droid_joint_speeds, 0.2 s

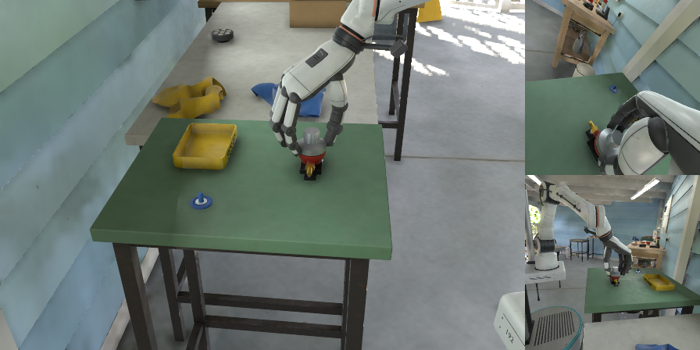R joints 66 23 92 20 75 -118, 411 -468 921, 0 -1 -100, 98 21 0, 50, tips 21 31 177, 30 103 178, 6 102 179, -18 97 173, -40 99 155. Torso joints 416. Camera 602 472 1458, -8 -84 -54, -99 12 -4

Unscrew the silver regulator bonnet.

[-0.07, 0.62, -0.93, -0.90, 1.50, -1.60, 0.74, -0.003, -0.020, 0.005, 0.002, 0.010, 0.002, -0.003, 0.007, 0.003, 0.000, 0.000, 0.000, 0.000, 0.000, 0.000, 0.000]
